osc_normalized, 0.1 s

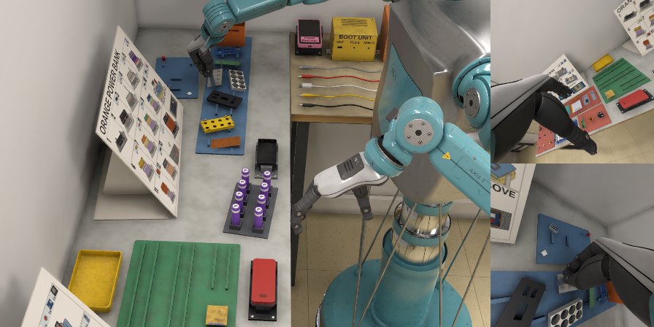R 502 -460 880, -25 5 -97, 62 -76 -20, 0, tips 15 41 124, 21 51 125, 4 50 125. L 393 409 1179, 0 0 -100, -100 0 0, 96, tips 15 12 123, 21 -106 124, 4 -106 125. Base. Camera 664 1145 1997, -12 -73 -67, -99 16 1

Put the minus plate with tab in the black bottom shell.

[0.000, 0.000, 0.037, 0.000, 0.000, 0.000, 1.00, 0.000, 0.000, 0.000, -0.004, -0.013, -0.003, 0.000, 0.000, 0.000, 0.000, 0.000, 0.000, 0.000, 0.000, 0.000, -1.00, 0.000, 0.000, 0.000, 0.000, 0.000, 0.000, 0.000, 0.000, 0.000, 0.000, 0.000, 0.000]
